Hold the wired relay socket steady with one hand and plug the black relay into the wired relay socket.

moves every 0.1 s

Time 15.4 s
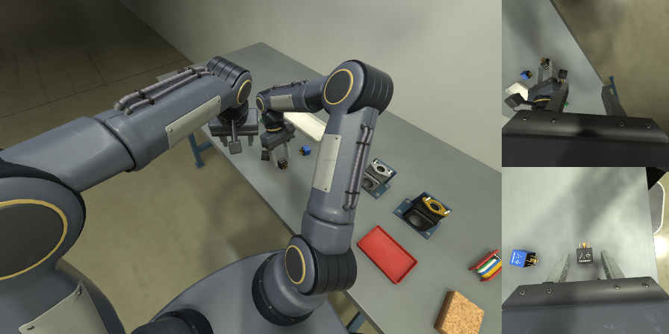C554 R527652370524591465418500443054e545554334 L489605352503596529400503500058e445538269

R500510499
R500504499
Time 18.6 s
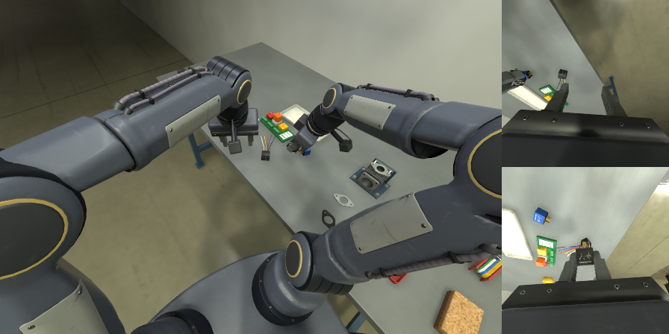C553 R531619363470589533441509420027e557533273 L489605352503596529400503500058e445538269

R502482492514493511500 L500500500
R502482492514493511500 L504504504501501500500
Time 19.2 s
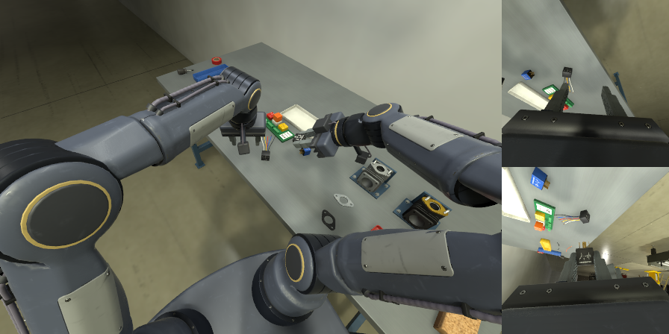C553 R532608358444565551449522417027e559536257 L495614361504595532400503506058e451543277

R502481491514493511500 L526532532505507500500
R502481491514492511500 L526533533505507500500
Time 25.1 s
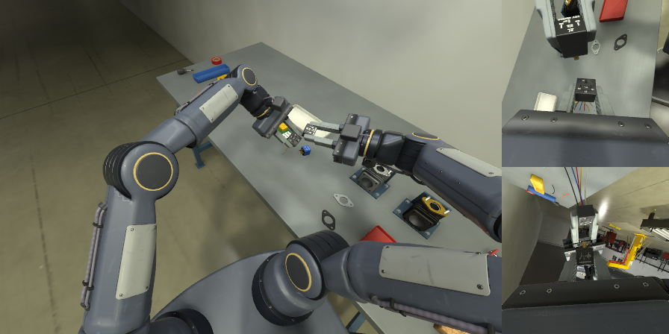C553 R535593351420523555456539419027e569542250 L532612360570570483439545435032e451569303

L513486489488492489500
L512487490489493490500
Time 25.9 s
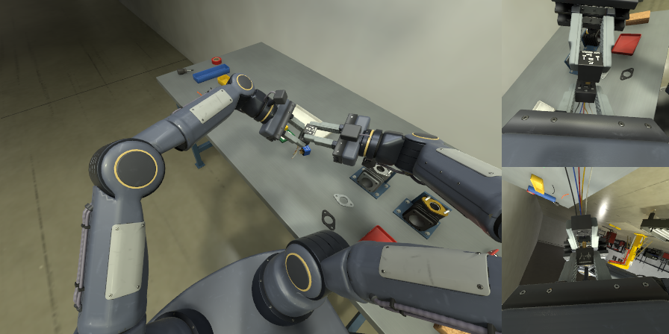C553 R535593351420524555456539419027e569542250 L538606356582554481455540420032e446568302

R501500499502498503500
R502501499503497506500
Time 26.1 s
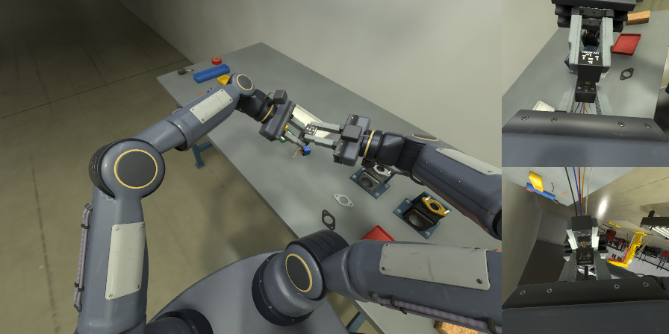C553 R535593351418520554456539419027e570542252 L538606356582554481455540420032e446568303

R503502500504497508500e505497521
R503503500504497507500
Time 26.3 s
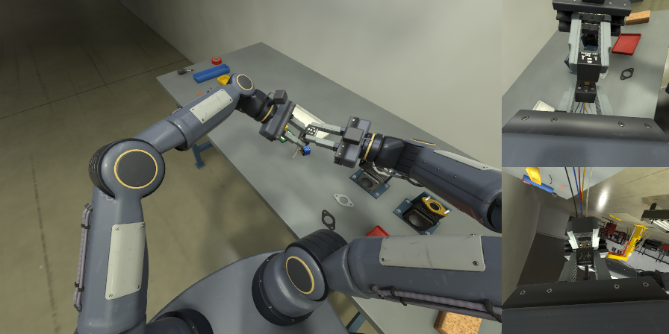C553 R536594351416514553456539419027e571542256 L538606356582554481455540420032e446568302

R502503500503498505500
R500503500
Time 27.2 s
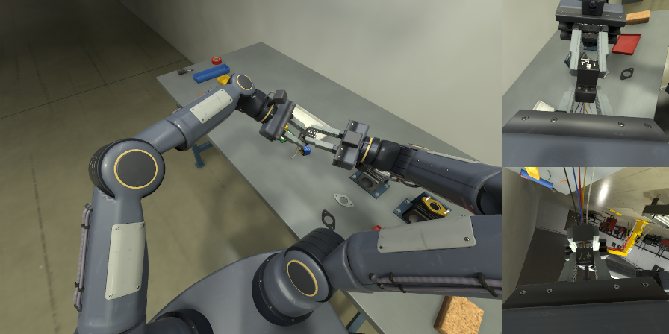C553 R536596352415510552455539419027e572541263 L538606356582554481455540420032e446568302

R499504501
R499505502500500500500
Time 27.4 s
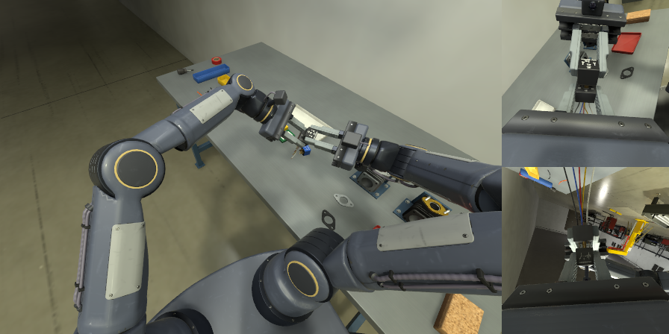C553 R536597353415509552455539419027e572541264 L537607357582555482455540420032e446568302

R499504502
hold
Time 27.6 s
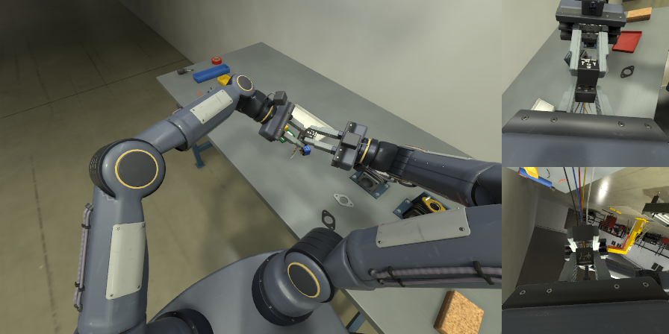C554 R536598353414508551456539419027e572540265 L537608357581555482455540420032e446568302

hold
R500498498500501499500
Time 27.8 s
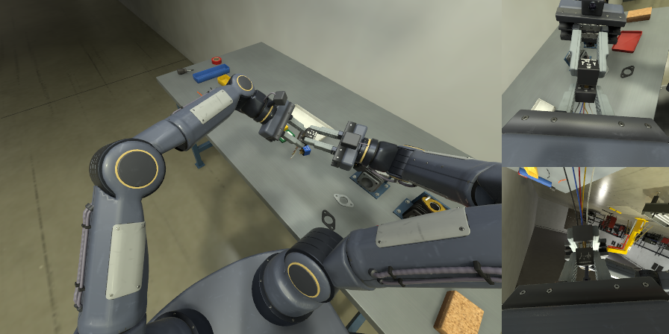C553 R536597353414508551456539419027e572540266 L537608357581555482455540420032e446568302

R500494496
R499494497501501500500
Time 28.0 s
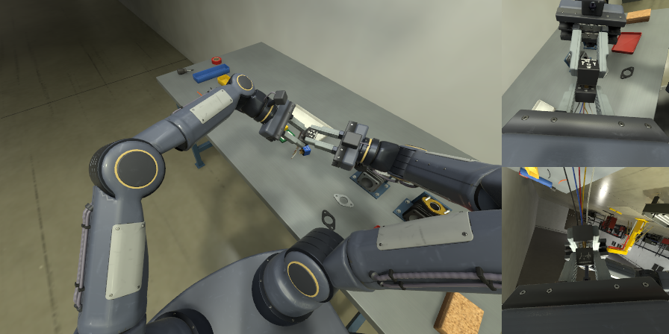C553 R536596352415509552455539420027e572541263 L538607356582554481455540420032e446568302

hold
R499500500
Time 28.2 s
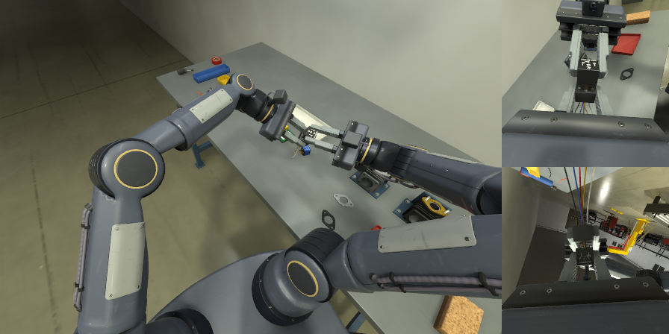C553 R536596352415508552455539420027e573541263 L538606356582554481455540420032e446568302

R499502500
R499503501
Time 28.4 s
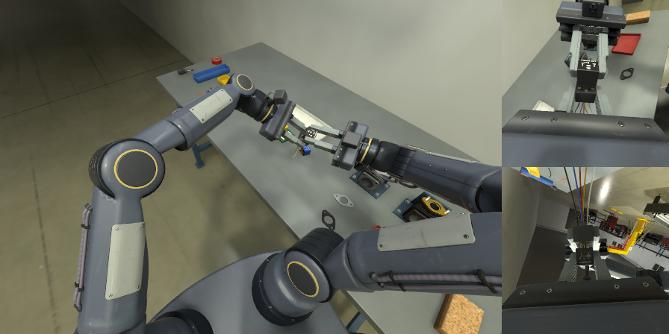C553 R536596353415508552455539420027e573541263 L538606356582554481455540420032e446568302

R499504501
R499503501
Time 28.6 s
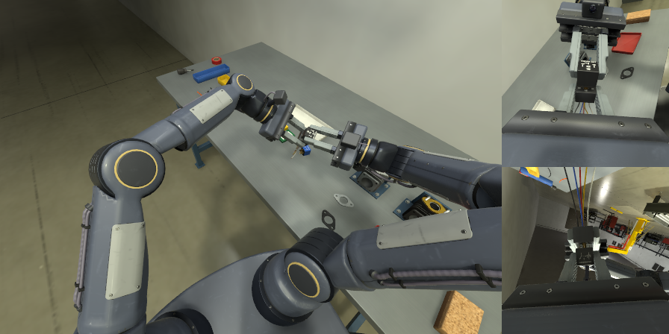C553 R536597353415508552455539420027e573541265 L537607357582555482455540420032e446568302

hold
hold
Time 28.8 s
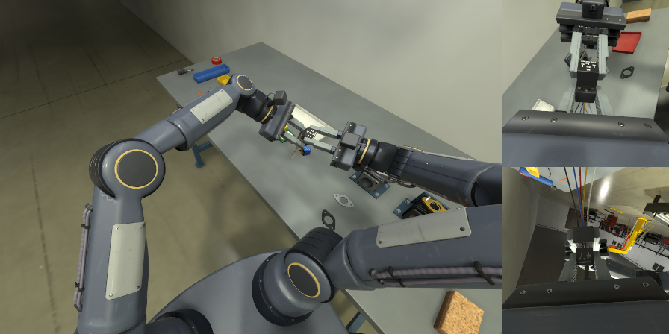C553 R535597353415508552455539420027e573541265 L537607357582555482455540420032e446568302

R500502501498498502500 L501495496
R500503502497497504500e495495524 L501494496
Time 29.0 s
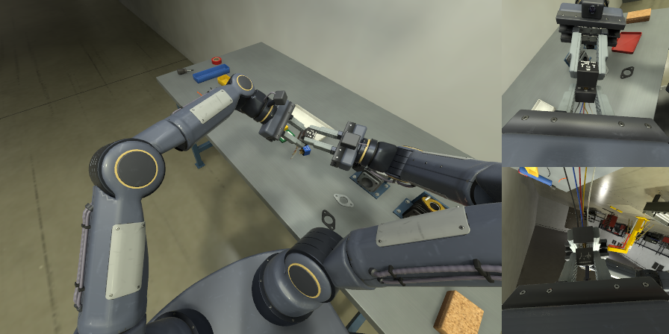C553 R536598353414506550455538419027e573540268 L537607357582555482455540420032e446568303

R498504502501502497500 L501493496
R496505501504506490500 L502492494
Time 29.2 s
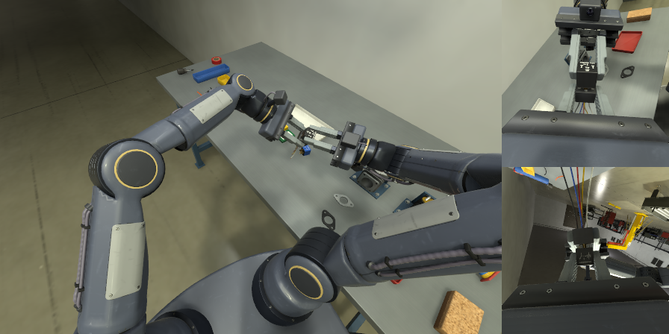C554 R535598353414506550455538419027e571539269 L537607357581555482455539420032e446568302

R499504500501503496500e494496502
R501503501497497505500e496496527
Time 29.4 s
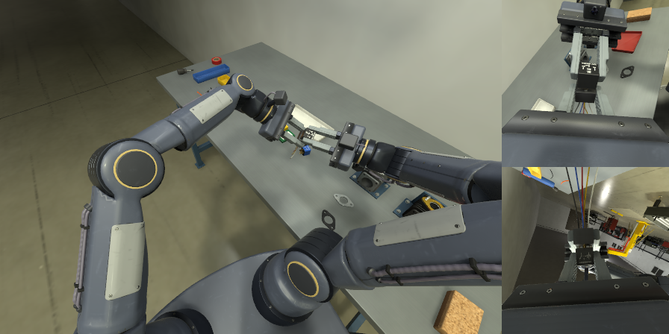C553 R535598354415508552455541421027e571539268 L537607357581556482455540420032e446567302

R500504503497498503500e500499516
R497504502501504493500e506505480
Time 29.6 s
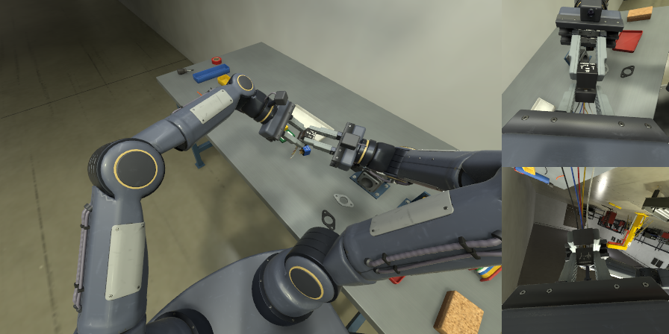C554 R535598354413505550456537419027e571539271 L537607357581556483455539420032e446567302

R498503499501504493500e507505480
R501502500498498503500
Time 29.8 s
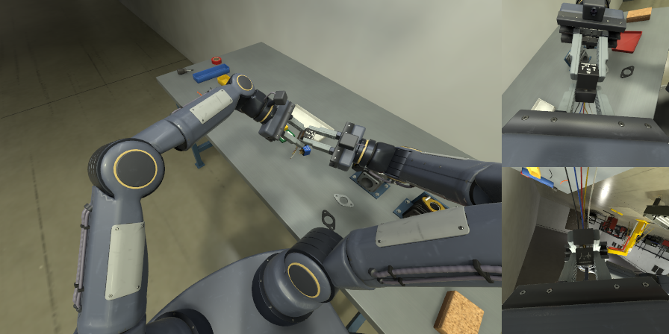C553 R535598353415508552455541421027e573541266 L537607357581555482455540420032e446567302

R500504503497498503500
R497504503501504493500e499501487 L502492496
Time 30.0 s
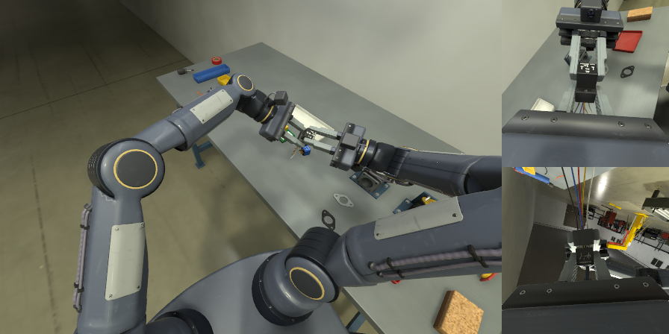C554 R535599354413505550456537418027e573540270 L537607357581556483456539420032e446567302

R497503500501504493500e500502486
R501502500498498503500
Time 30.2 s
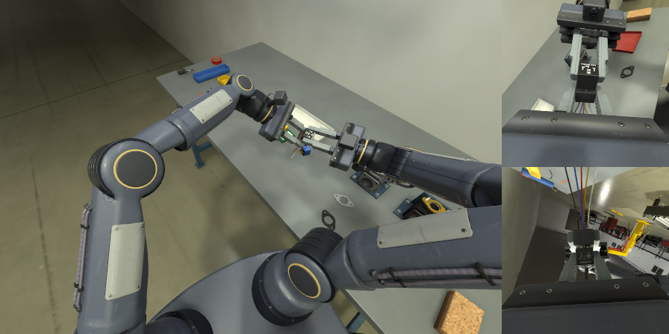C553 R535598354415509552455541421027e573541266 L537607357581555482455540420032e446567302

R501504502497498504500
R498504502501504494500e499501489
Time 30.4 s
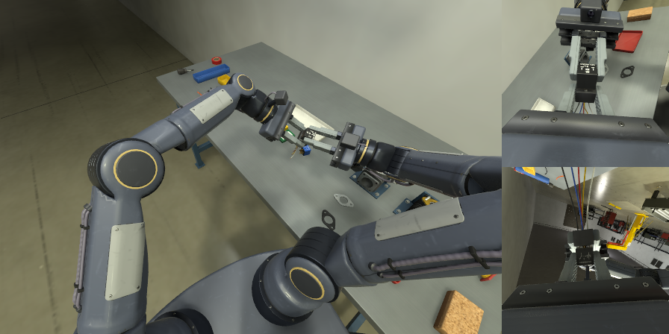C554 R536599354413505550456537418027e573541270 L537607357581556483456539420032e446567302

R497503500501504493500e499501487 L502490493
R500502500498498503500
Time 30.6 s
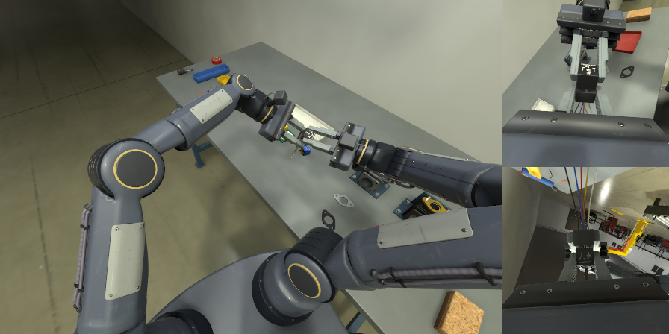C553 R535598354415508552455541421027e573541266 L537607357581556482455540420032e446567302

R500504503497498503500
R498505503501504493500e499500488
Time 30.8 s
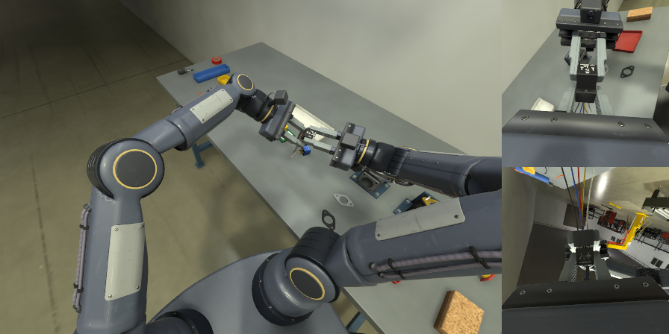C554 R535598354413505549456537419027e573541270 L537607357581556483456539420032e446567302

R498504500501505493500e500500487 L502491493
R501502500498499503500e501499514
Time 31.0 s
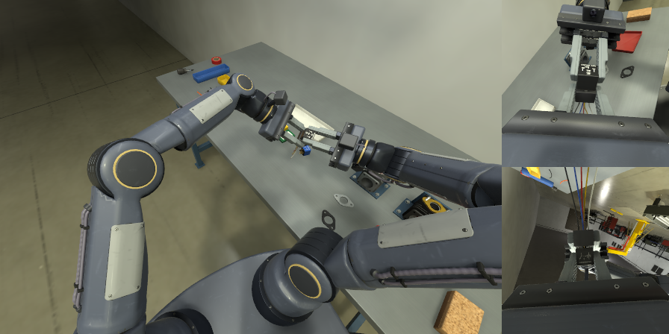C553 R535599354415508552455541421027e574541266 L537607357581556482455540420032e446567302

R500504503497498503500 L502491495
R498505503501504493500e498501490
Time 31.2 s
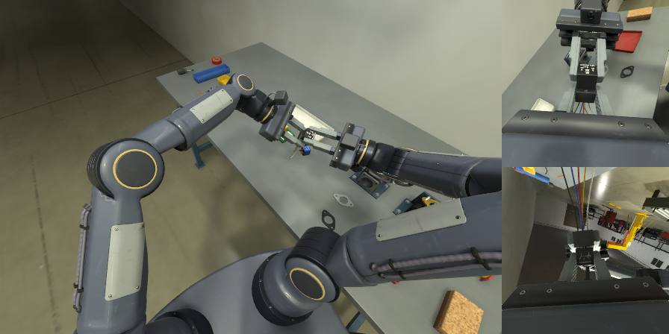C554 R535599354413505550456537419027e574541270 L537607357581556483456539420032e446567302

R498503500501504493500e499500488
R501502500497498503500
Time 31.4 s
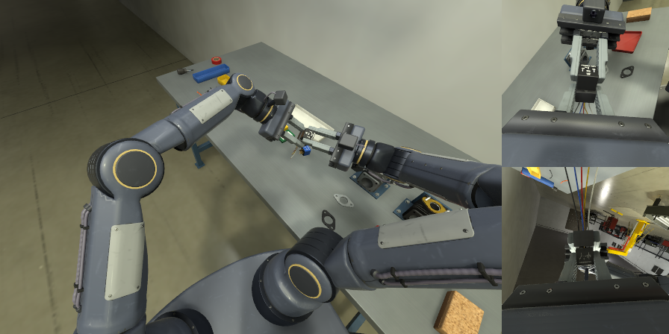C553 R535599354415508552455541421027e574541266 L537607357581556482455540420032e446567302

R501504503497498503500
R498505503501505493500e498501488
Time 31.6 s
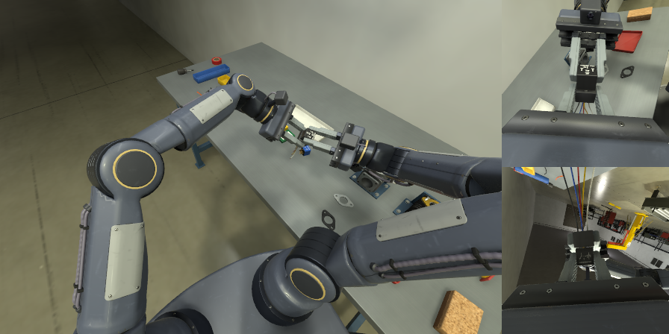C554 R535599354413505549456537418027e574541270 L537607357581556483456539420032e446567302

R498504500501505493500e498501487
R501503500498498503500e501500514
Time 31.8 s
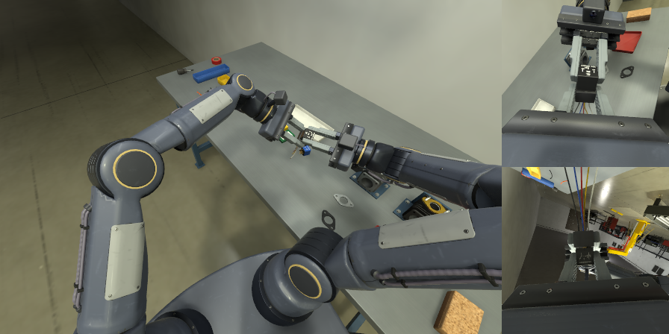C553 R535599354415508553455541421027e574542265 L537607357581556482455540420032e446567302

R501504503497498503500 L502491495
R498504503501504493500e499500490
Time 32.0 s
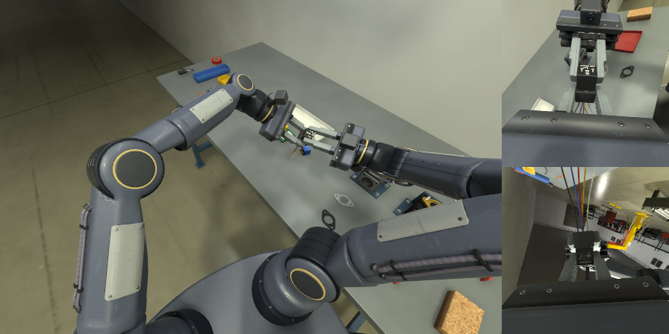C554 R535599354413505549456537418027e574541269 L537607357581556483456539420032e446567302

R498503500501505493500e499500487
R501503500498500501500
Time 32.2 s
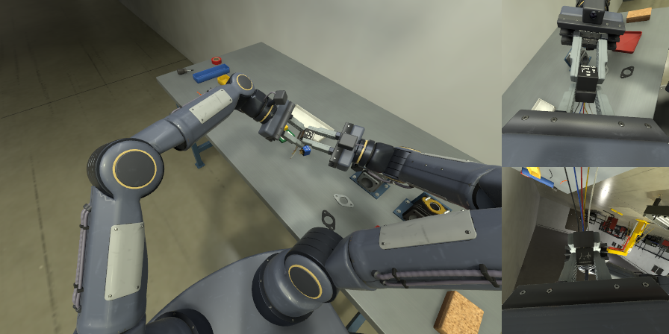C553 R535599354415508552455541421027e575542265 L537607357581556482455540420032e446567302

R501504503497498503500e498497519 L502491495
R499504503500502497500e493495506
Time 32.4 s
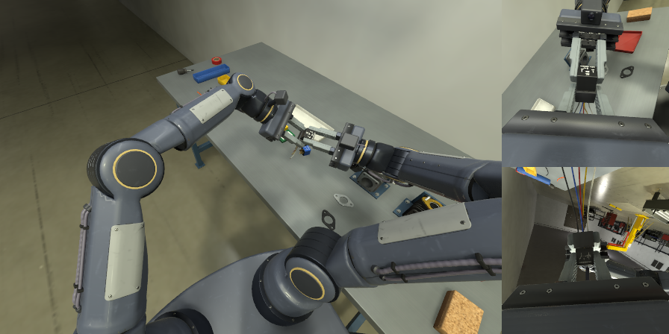C554 R535599354414506550456538419027e575542269 L537607357581556483456539419032e446567302

Re493496498
R499503500499502497500
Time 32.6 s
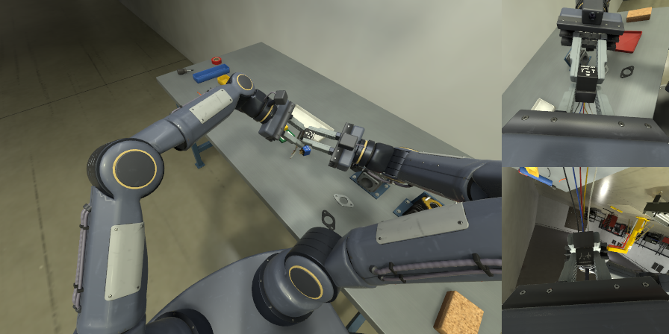C553 R535599354415507552455540420027e574541268 L537607357581556482455540420032e446567302

hold
R500504502499501499500
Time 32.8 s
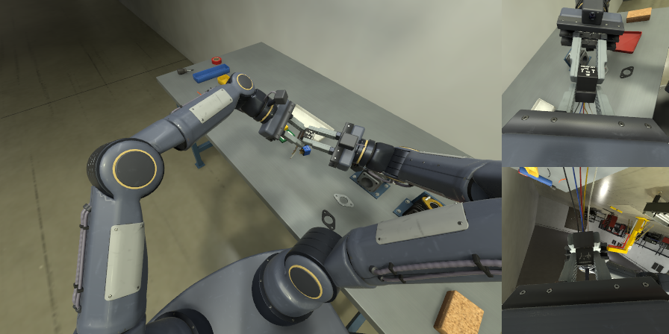C553 R535599354415507551455539420027e573541268 L537607357581556482455539420032e446567302

hold
hold
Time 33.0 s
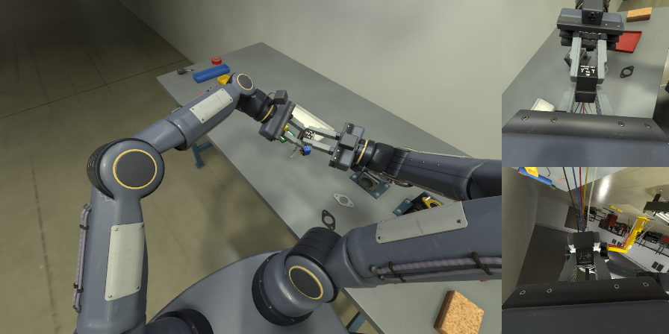C553 R535599354414506551455539420027e574541268 L537607357581556482455539420032e446567302

R500503501499501498500 L502491494
R500501500 L502493495
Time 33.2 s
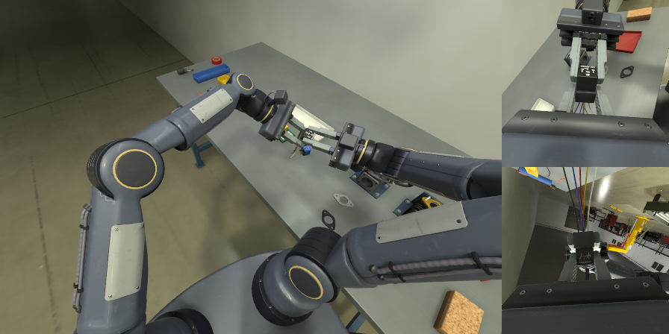C553 R535599354414507551455539420027e574541268 L537607357581556482455539420032e446567302

R500498499 L501496497
R500497498 L501498498
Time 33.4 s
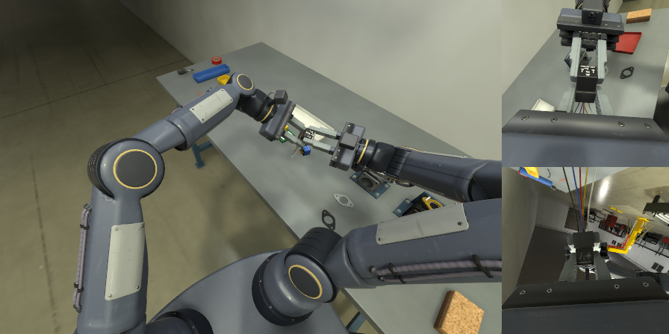C553 R535599354415508552455539420027e573541267 L537606356582555482455540420032e446567302

R500497497 L500500499
hold
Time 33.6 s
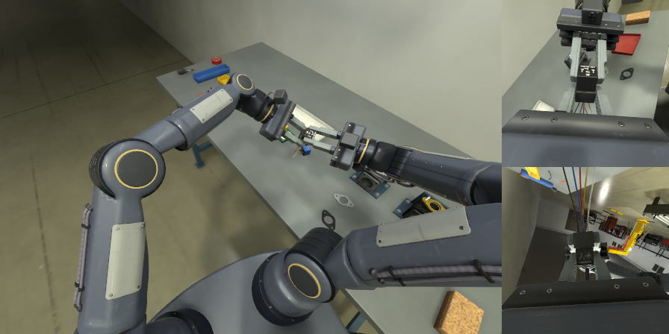C553 R536598354415509552455539420027e573541266 L538606356582554481455540420032e446568302

hold
R499498498 L499500499
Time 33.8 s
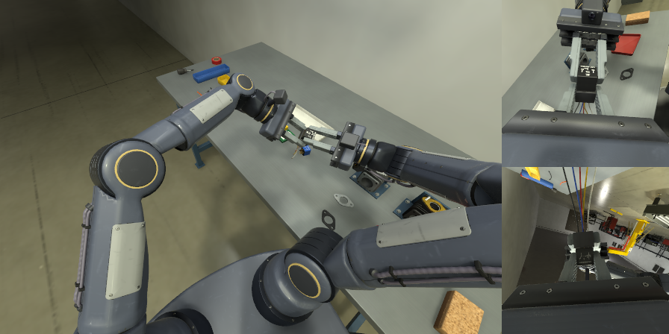C553 R536598354415509552455539420027e573541266 L538606356582554481455540420032e446568302

R499499499500499501527 L499499499
hold
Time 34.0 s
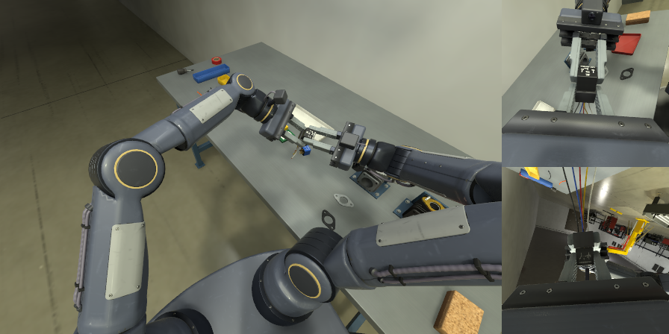C553 R535598354415509552455539420027e573541266 L538606356582554481455540420032e446568302

R500499499500500500500
R500499498
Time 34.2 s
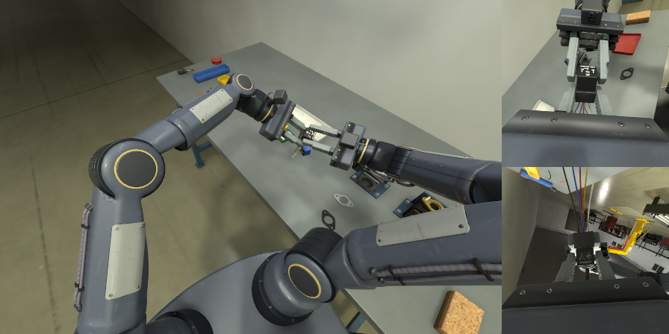C553 R536598354415509552455539420042e573541267 L538606356582554481455540420032e446568302

hold
hold
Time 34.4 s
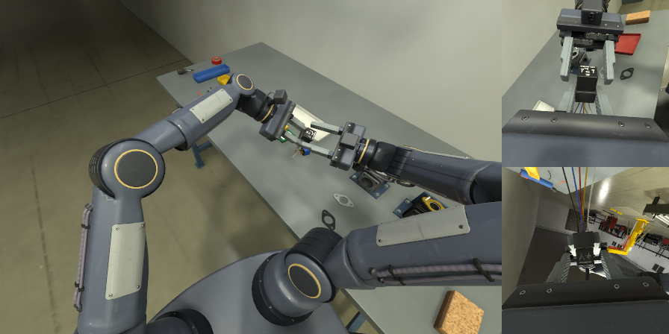C553 R536598354415509552455539420054e573541266 L538606356582554481455540420032e446568302

hold
hold
R505498495
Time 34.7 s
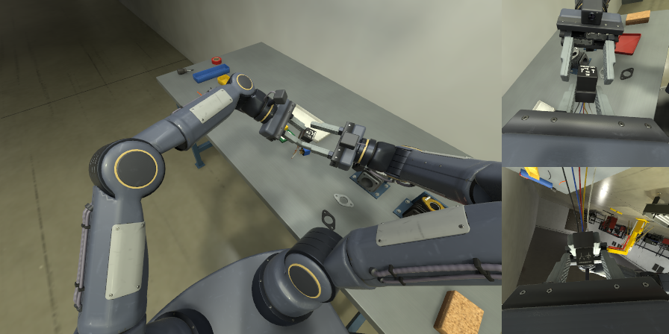C553 R536598354415509552455539420054e573541266 L538606356582554481455540420032e446568302

R513498490
R524497484 L499500499501501501500
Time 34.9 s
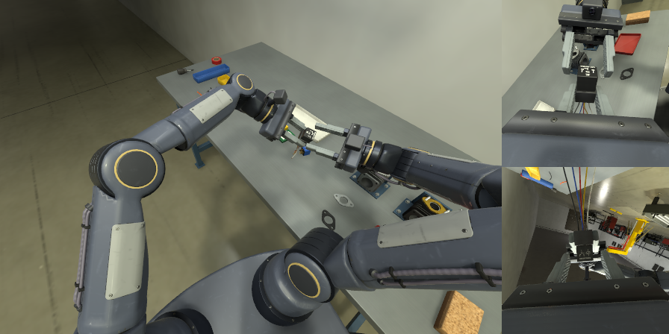C553 R540598351415509552455539420054e573541265 L538606356582554481455540420032e446568302

R532496480e500502487 L498503500502502502500
R532496480e499501489 L496509504504503503500
